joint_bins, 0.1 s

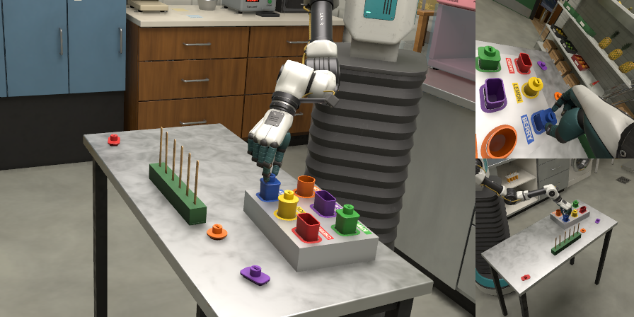R joints 37 -10 66 -21 -67 19, 644 -176 110, 3 -2 -100, 97 -25 3, 15, tips 16 26 124, 15 68 125, 7 44 71, -10 39 64, -21 39 59. Torso joints 459. Base. Camera 1926 19 641, -91 -19 -36, -24 97 7

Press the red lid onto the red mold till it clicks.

129 128 132 128 123 126 60 128 128 128 128 128 128 128 128 128 128 128 128 128 128 128 128 128 128 128
